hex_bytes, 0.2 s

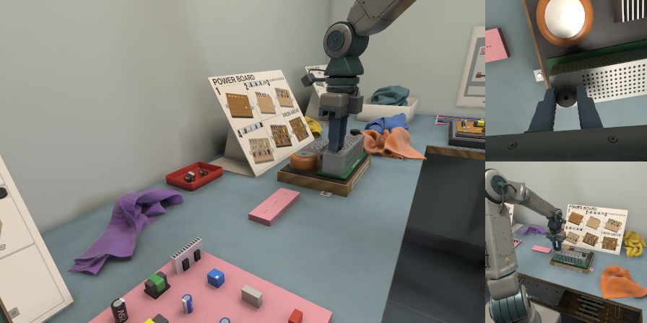R 213 194 621, -1 100 0, 66 0 75, 24. Base. Camera 1105, -1 35 94, 100 4 0

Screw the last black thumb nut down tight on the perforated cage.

800800800804807818A51800800800
